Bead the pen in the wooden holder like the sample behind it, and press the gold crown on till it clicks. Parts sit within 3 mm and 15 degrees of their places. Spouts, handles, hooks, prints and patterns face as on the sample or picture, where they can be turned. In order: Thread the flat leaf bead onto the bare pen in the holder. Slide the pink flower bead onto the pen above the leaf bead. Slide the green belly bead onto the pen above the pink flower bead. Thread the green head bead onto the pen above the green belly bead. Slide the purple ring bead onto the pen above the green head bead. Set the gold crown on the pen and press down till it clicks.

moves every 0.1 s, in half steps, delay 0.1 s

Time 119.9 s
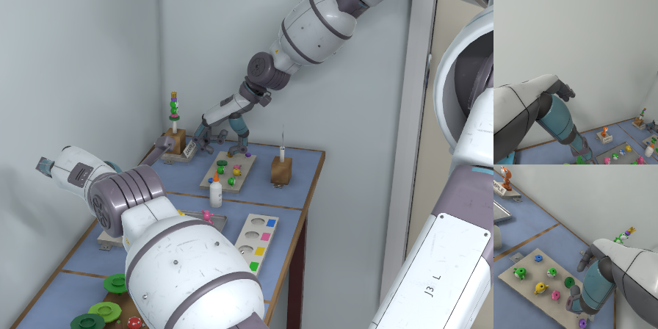C527 R483731726500600500400500509021t524529634i525588635m508554593e586597698 L438658548505563577590530469119t521513652i530370654m506370654e528664411

R500484498501504508500
R497470491504508513500
R489458482505510517500
R481456470505510519500
R470460462507506519500
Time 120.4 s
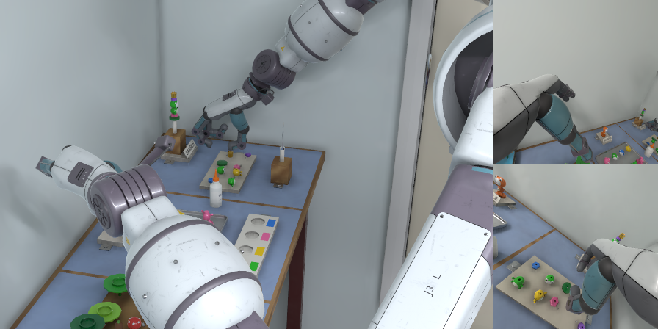C527 R482725725492600503401491515021t524529634i525588635m508554593e591594700 L438657548505563577590530469119t521513652i530370654m506370654e528664411

R465468457507504517500
R465474459506502513500
R470484464504502511500
R475490471505500507500e502512500
R485494479503500505500
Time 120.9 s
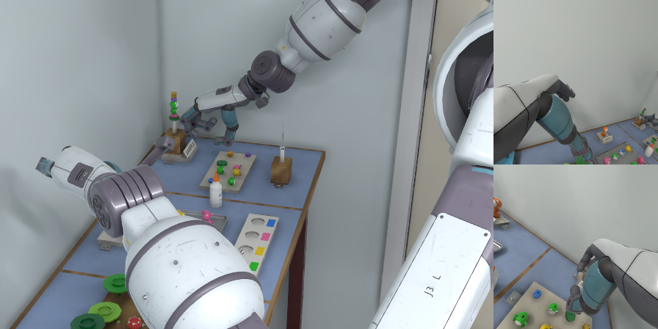C527 R473716715478597509404477518021t524529634i525588635m508554593e593591701 L438658548505563577590530469119t521513652i530370654m506370654e528664411

R490494488
hold
hold
hold
hold
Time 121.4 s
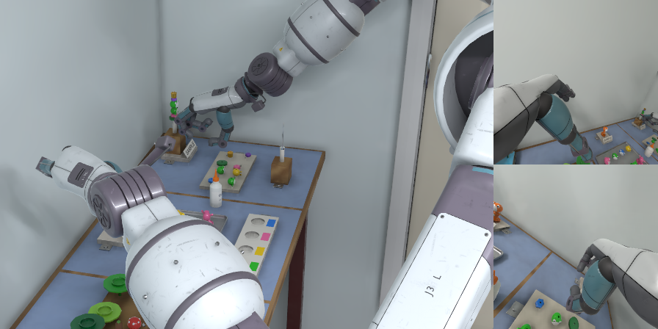C527 R471715712476597510405474518021t524529634i525588635m508554593e593593701 L438658548505563577590530469119t521513652i530370654m506370654e528664411

hold
Re513516504
Re523526508
Re525528506
R500500500e523526506
R498496500e523526506
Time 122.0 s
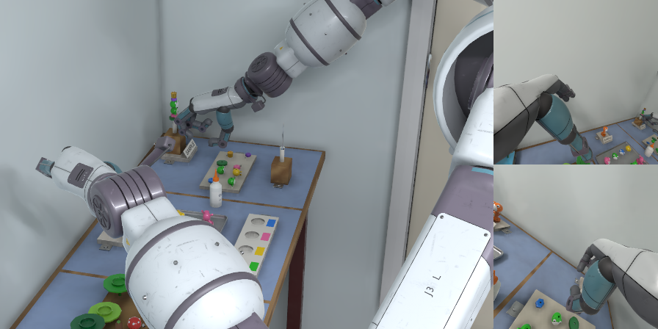C527 R471716712476597510405475518021t524529634i525588635m508554593e596597702 L438658548505563577590530469119t521513652i530370654m506370654e528664411

Re521530506
Re524530504
Re522528502
R500502500500500502500e522530502
R500502500e522534502
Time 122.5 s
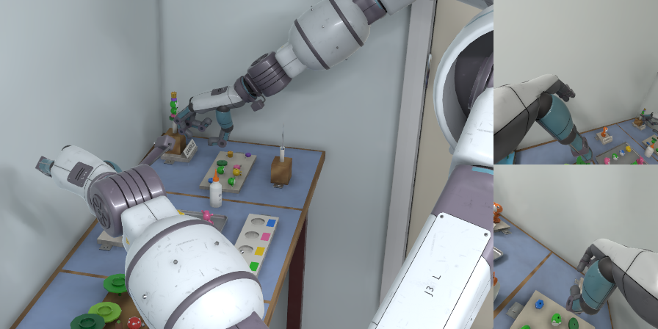C527 R471715712476597510405475518021t524529634i525588635m508554593e602603703 L438657548505563577590530469119t521513652i530370654m506370654e528664411

Re524534502
Re522534502
Re522536500
Re523538498
Re523538496
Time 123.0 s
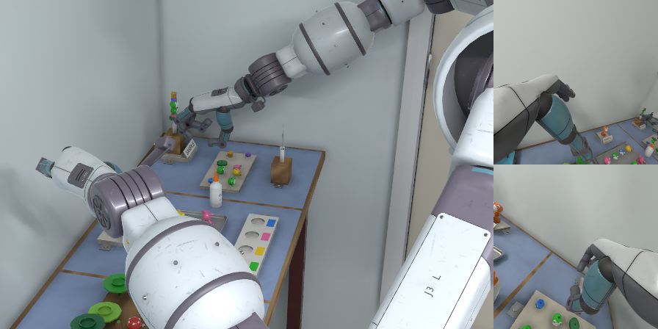C527 R471716712476597510405475518021t524529634i525588635m508554593e608612703 L438658548505563577590530469119t521513652i530370654m506370654e528664411

R500502500e521542496
Re521544496
Re521544494
R498498500e522544492
Re520546491
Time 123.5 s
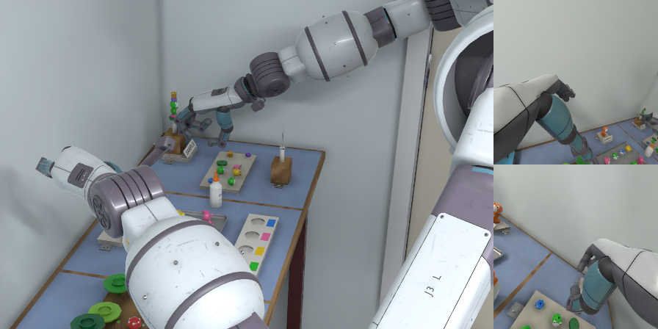C527 R471715712476597510405475518021t524529634i525588635m508554593e613622702 L438658548505563577590530469119t521513652i530370654m506370654e528664411

R500502500e518550489
Re519550487
R498496502502500502500e517550485
Re515552482
Re514554480
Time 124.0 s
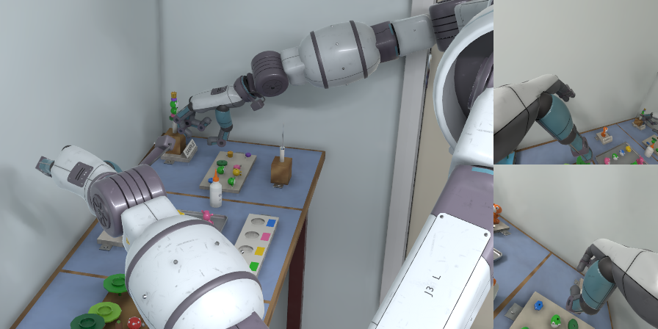C527 R471715712476597510405475517021t524529634i525588635m508554593e618635699 L438657548505563577590530469119t521513652i530370654m506370654e528664411

Re512556478
Re511558473
Re509560471
Re506562468
Re503548474
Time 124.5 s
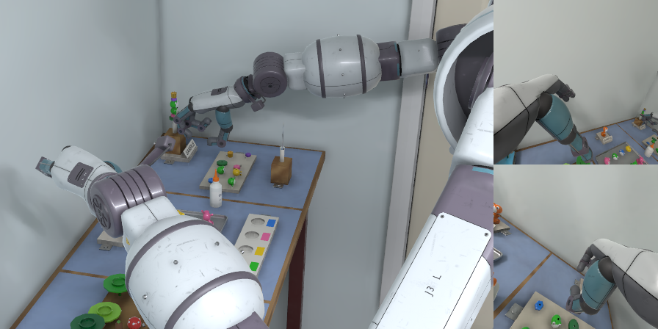C527 R471715712476596510405474517021t524529634i525588635m508554593e621650693 L438657548505563577590530469119t521513652i530370654m506370654e528664411

hold
R498496502
hold
hold
hold
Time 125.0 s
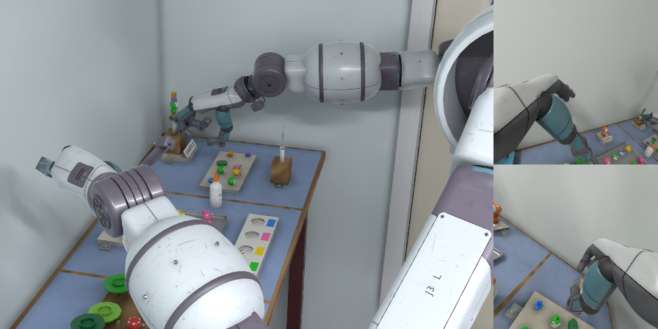C527 R471715712476597510405474517021t524529634i525588635m508554593e621656690 L438658548505563577590530469119t521513652i530370654m506370654e528664411

Re500518490
Re500540476
R500502498e498552467
Re494554462
Re491554460
